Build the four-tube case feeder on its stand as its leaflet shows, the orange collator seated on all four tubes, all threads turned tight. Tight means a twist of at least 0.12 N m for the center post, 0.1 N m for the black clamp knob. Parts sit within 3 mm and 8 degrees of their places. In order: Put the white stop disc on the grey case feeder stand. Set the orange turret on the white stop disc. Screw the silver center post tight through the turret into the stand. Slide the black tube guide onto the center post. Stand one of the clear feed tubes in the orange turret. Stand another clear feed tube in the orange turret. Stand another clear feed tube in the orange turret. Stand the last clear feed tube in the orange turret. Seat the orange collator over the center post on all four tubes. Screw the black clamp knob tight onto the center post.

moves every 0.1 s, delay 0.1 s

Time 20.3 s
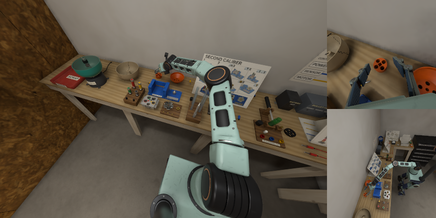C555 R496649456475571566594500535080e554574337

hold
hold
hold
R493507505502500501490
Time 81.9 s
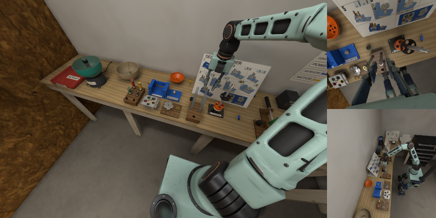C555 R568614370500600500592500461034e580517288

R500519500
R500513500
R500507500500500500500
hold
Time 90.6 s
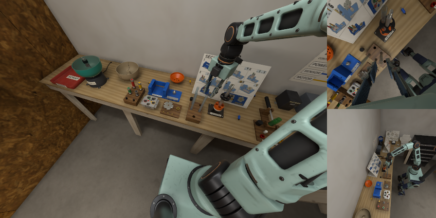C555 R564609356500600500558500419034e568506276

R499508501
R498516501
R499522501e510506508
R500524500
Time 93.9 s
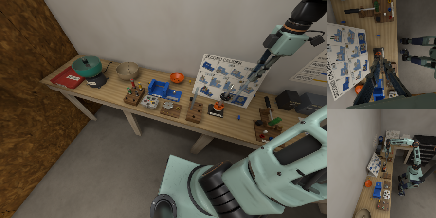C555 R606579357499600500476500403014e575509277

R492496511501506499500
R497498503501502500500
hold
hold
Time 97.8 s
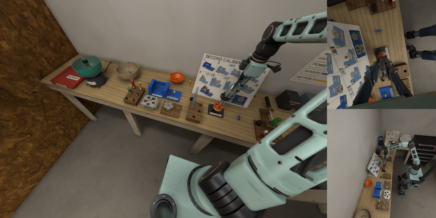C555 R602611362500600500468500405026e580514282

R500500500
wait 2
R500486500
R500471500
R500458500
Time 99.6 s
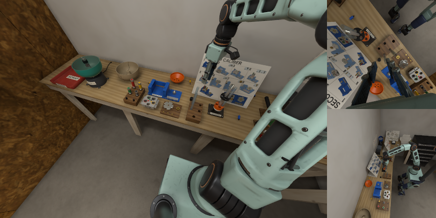C555 R558604373501600499427500431034e563510289

R488521502501504501500
R494510501
hold
hold
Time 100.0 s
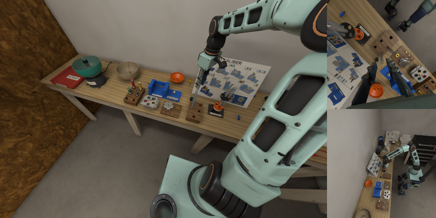C555 R554609373500600500425500434034e562511291

hold
R500508501
R500517501
R500523500
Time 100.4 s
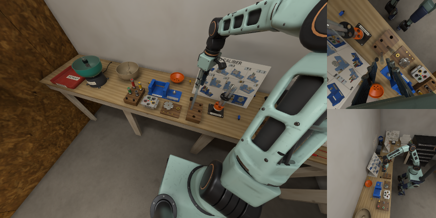C555 R555613374500600500425500434034e563512292

R499523500
R499519500
R500514500
hold
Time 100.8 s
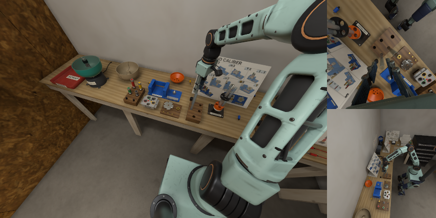C555 R554621374500600500425500434034e564514295

R500502500
R500500500
R500500500500500500466
hold
hold
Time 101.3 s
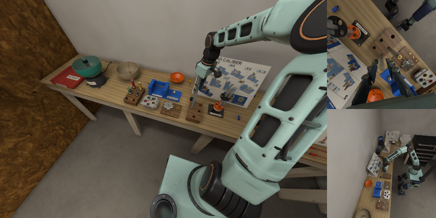C555 R554622374500600500425500434031e564514295

hold
hold
hold
hold
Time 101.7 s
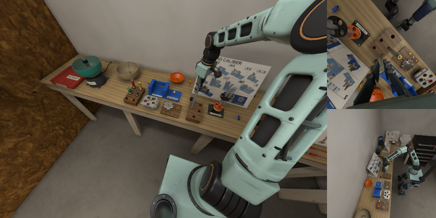C555 R554622374500600500425500434015e564514295

hold
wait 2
R500486500
R500471500
R500457500
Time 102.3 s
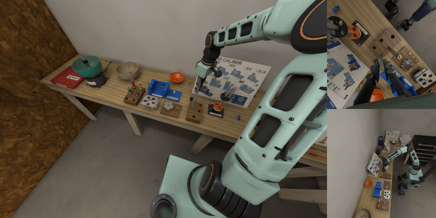C555 R554618374500600500425500434014e563512293

R501452500500502500500
R502448499499508500500
R507451496499514500500
R520464489499520500500
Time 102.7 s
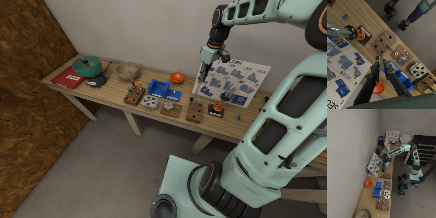C555 R555596373500600500420500440014e559508287

R534475481500525500500
R542483476500528500500
R543487475499528500500
R543488476499528499500
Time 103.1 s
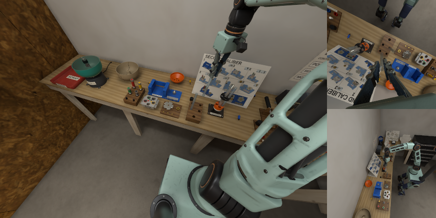C555 R569586365499600501404500474014e558504278

R543488477500527499500
R541488483500527500500
R538489491499525500500
R531492500499520499500
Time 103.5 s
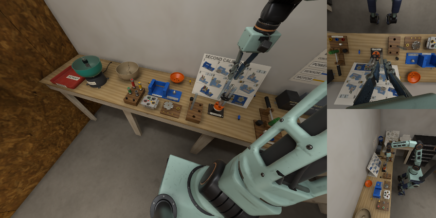C555 R588580356500600501401499515014e560503274

R521495506499514499500e513506508
R510497505500507499500
hold
hold
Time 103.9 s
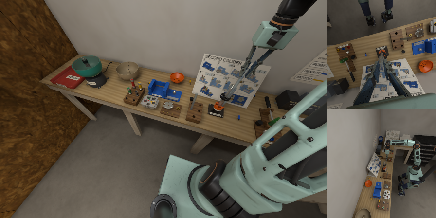C555 R595578357500600500405500532014e563504276

hold
hold
hold
R501506502
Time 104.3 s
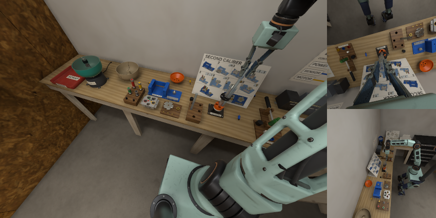C555 R595578357501600500405501532014e563504276

R502512503
R502513502
R501510501
hold
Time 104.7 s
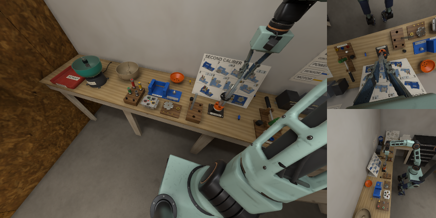C555 R596582358501600500405501532014e564505277

R500506500
R500506500500500501500
hold
R501500500
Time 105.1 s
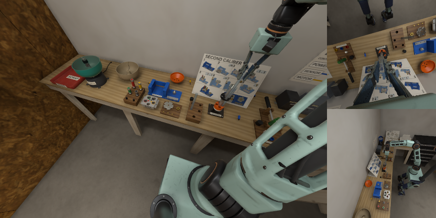C555 R596584358500600500405500532014e564505277

R500500500
R500512500
R500524500
R500531500
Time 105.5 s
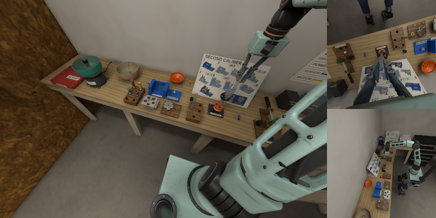C555 R596589358500600500405500532014e565505278

R500532500
R500530500
R500526500
R500519500
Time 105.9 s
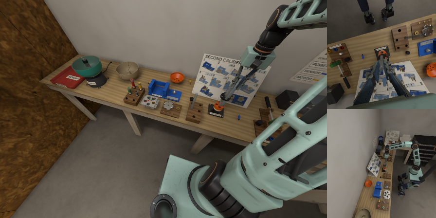C555 R596602358500600500405500532014e567507280

R500512500
hold
R501502500
hold
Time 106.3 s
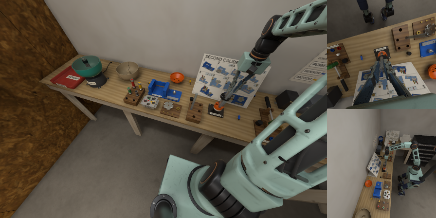C555 R596606358499600500405499532014e567507281

hold
R500507500
R500513500
R501513500
R501509500
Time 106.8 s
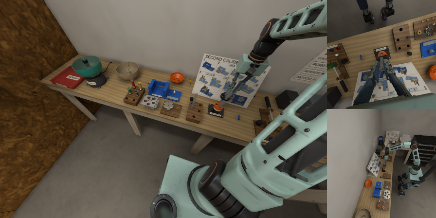C555 R596609358500600500405499532014e568508282

hold
hold
hold
R500500500500500499511
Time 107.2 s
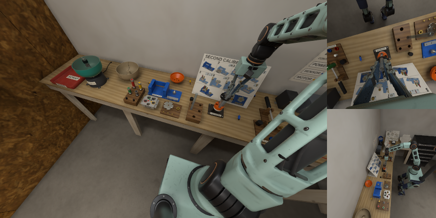C555 R596611358499600500405499532014e569508282

hold
hold
R500500500500500500500
hold
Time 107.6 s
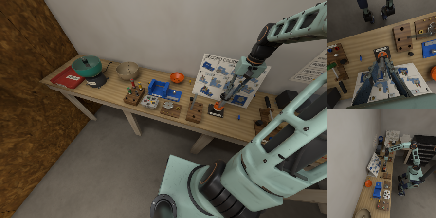C555 R596611358500600500405500532026e568508282

hold
R500487500
R500472500
R500459500
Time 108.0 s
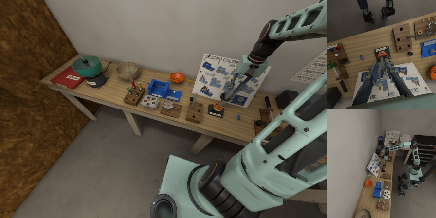C555 R596605358500600501405500532026e567507280

R497455500500501500500
R483463501500505500500
R467476502499510500508
R455488503499513500500
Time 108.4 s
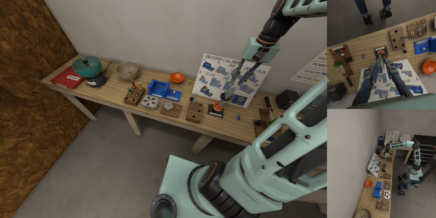C555 R589589359500600501408500539026e561504277

R450497503500515500500
R447500503500516500500
R447503502499515501500
R455515502500513501500
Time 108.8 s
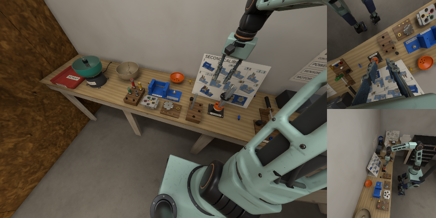C555 R567589360500600500419500559034e553502275

R462528502500512501500
R469536501500509500500
R474539501500507500500e502504512
R481532500500505501500
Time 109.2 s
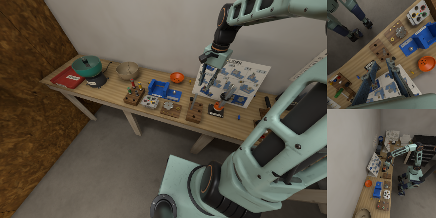C555 R552603361501600500429501570034e552503279

R489521500500504501500
R494510500
hold
R500500500
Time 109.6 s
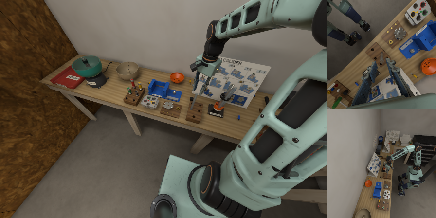C555 R549609361500600500432500573034e552504281

hold
R500501500
R501508500
R501516499
R501522499
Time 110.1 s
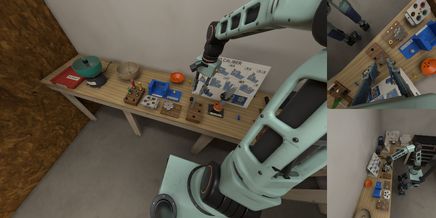C555 R549612361500600500432500573034e553504283

R500524499
R500520500
R499514500
R500507500
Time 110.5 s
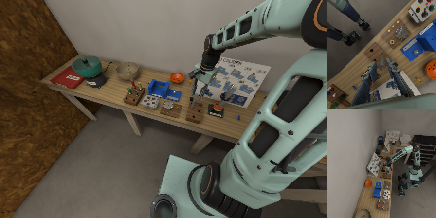C555 R549621361500600500431500573034e554506286

hold
hold
R500500500500500500466
hold
